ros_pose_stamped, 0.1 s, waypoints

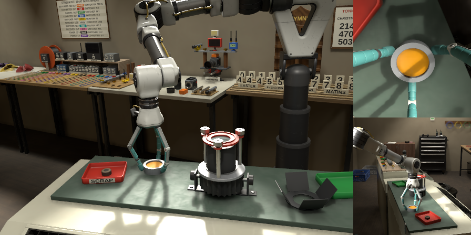R 427 -542 874, 0 0 -100, -37 93 0, 67, tips 0 -39 199, 35 20 199, -35 20 199. Base. Camera 1385 -335 1364, -94 -12 -32, -11 99 -5
pose: {position: {x: 0.4266, y: -0.5416, z: 0.8741}, orientation: {x: -0.189, y: 0.982, z: 0.000, w: 0.001}}
gripper: {position: 0.0673}
thumb: {thumb_x: 0.0000, thumb_y: -0.0389, thumb_z: 0.1987}
index: {index_x: 0.0352, index_y: 0.0205, index_z: 0.1992}
middle: {middle_x: -0.0352, middle_y: 0.0201, middle_z: 0.1990}
base: {forward: 0.0000, left: 0.0000, turn_left: 0.000}

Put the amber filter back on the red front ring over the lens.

pose: {position: {x: 0.4269, y: -0.5411, z: 0.9476}, orientation: {x: -0.184, y: 0.983, z: 0.000, w: -0.001}}
gripper: {position: 0.0523}
thumb: {thumb_x: 0.0000, thumb_y: -0.0258, thumb_z: 0.1962}
index: {index_x: 0.0177, index_y: 0.0106, index_z: 0.1954}
middle: {middle_x: -0.0171, middle_y: 0.0107, middle_z: 0.1959}
base: {forward: -0.0009, left: 0.0006, turn_left: 0.000}
